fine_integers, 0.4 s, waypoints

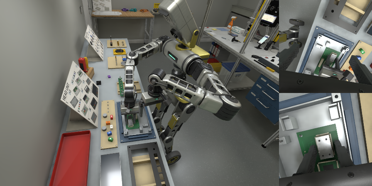R 450 161 888, 4 25 -97, 98 -19 0, 40. L 380 290 1093, 0 0 -100, 100 0 0, 110. Base. Camera 653 736 1645, -31 -70 -64, -93 37 5
44975,16129,88811,-22922,-18804,-2850,3988,37970,28972,109298,-22223,-22205,-56,11000,0,0,0

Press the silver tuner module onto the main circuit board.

44960,16558,90381,-23957,-19767,-722,3988,37988,28965,109286,-22223,-22207,-54,11000,-5,0,0
